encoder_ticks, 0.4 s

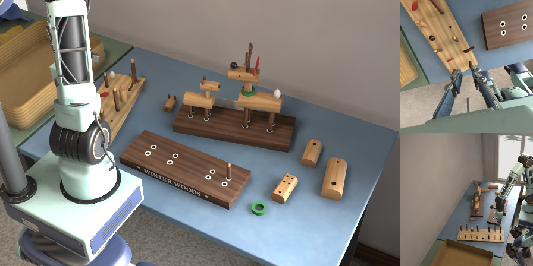R joints -10 10 38 137 -11 36 56, 249 223 166, 1 -1 -100, 1 -100 1, 28. Torso joints 344. Base. Camera -602 -708 1208, 63 38 -68, 51 -86 -2
1934,2161,2482,3603,1918,2462,2690,28,344,0,0,2048

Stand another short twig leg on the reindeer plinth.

1774,2281,2449,3565,1800,2406,2912,28,344,0,0,2048
